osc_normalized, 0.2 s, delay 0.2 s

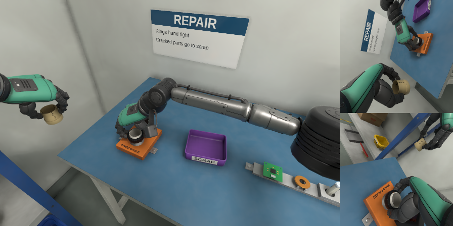R 532 130 56, 20 -1 -98, 6 100 0, 50, tips 15 13 125, 24 78 125, 6 78 126, -10 42 56, -22 42 51. L 496 337 185, 36 33 -87, -68 73 0, 34, tips 15 -20 125, 24 -68 126, 6 -70 126, -10 -43 56, -22 -42 51. Base. Head 1 32. Camera 156 2 479, 75 2 -66, 2 -100 0

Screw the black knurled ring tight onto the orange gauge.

[0.003, -0.001, -0.025, 0.000, 0.000, 0.000, 0.27, 0.000, 0.000, 0.000, 0.000, 0.000, 0.000, 0.000, 0.000, 0.000, 0.000, 0.000, 0.000, 0.000, 0.000, 0.000, 0.000, 0.000, 0.000, 0.000, 0.000, 0.000, 0.60, 0.000, 0.000, 0.000, 0.000, 0.000, 0.000, 0.000, 0.000, 0.000, 0.000, 0.000, 0.000, 0.000, 0.000, 0.000, 0.000, 0.000, 0.000, 0.000, 0.000]
